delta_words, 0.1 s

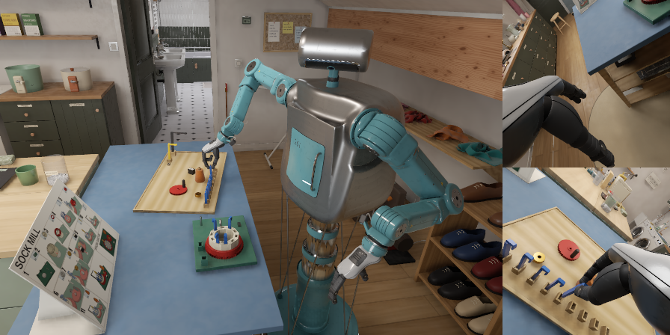R -176 683 1349, -1 100 -5, -100 0 2, 0, tips 16 38 124, 16 58 125, 7 44 72. L 281 704 661, 12 99 9, 88 -14 46, 96, tips 15 12 123, 21 -106 124, 4 -106 125. Base. Camera 794, 1 45 89, 100 -1 0

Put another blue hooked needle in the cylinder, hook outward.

R up 1t501512496i502488496m500500497 L right 0
